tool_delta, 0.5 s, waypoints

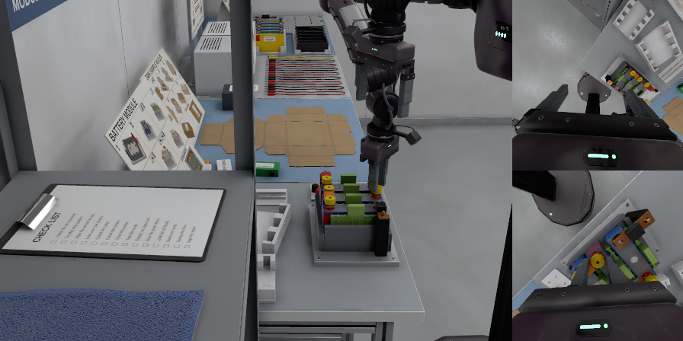R 286 679 1365, 0 100 0, -62 0 -78, 32. L 235 390 1136, 0 100 0, -51 0 86, 110. Base. Camera 829, -1 42 91, 100 2 0

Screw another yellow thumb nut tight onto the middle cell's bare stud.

R501500501500500465483 L500500500 B500500500
